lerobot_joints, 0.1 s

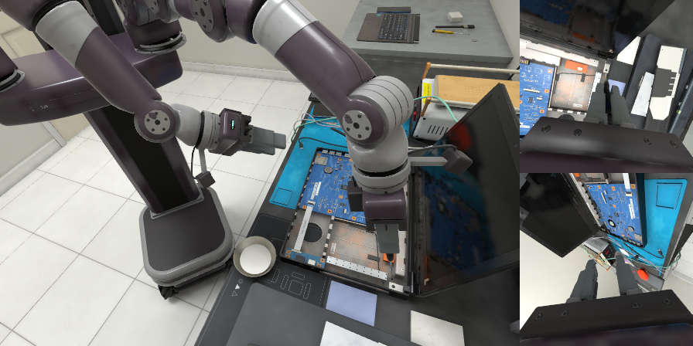R joints -44 56 17 75 122 38 154, 433 326 935, 14 86 -49, -60 -32 -73, 32. L joints 19 81 -2 35 0 47 -147, 680 408 888, 31 11 -94, 77 -62 18, 11. Torso joints 731. Camera 811 177 1291, -66 19 -73, 38 92 -10
{"right_j1.pos": -43.5, "right_j2.pos": 55.7, "right_j3.pos": 17.2, "right_j4.pos": 74.7, "right_j5.pos": 121.8, "right_j6.pos": 38.2, "right_j7.pos": 154.1, "right_grip.pos": 34, "left_j1.pos": 19.4, "left_j2.pos": 80.6, "left_j3.pos": -1.9, "left_j4.pos": 34.9, "left_j5.pos": 0.0, "left_j6.pos": 47.0, "left_j7.pos": -146.7, "left_grip.pos": 12, "t1.pos": 731.1}

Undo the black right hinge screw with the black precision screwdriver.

{"right_j1.pos": -43.5, "right_j2.pos": 55.8, "right_j3.pos": 17.2, "right_j4.pos": 74.7, "right_j5.pos": 121.8, "right_j6.pos": 38.2, "right_j7.pos": 154.1, "right_grip.pos": 34, "left_j1.pos": 19.6, "left_j2.pos": 83.1, "left_j3.pos": -3.0, "left_j4.pos": 32.4, "left_j5.pos": 0.6, "left_j6.pos": 48.0, "left_j7.pos": -152.5, "left_grip.pos": 0, "t1.pos": 731.1}
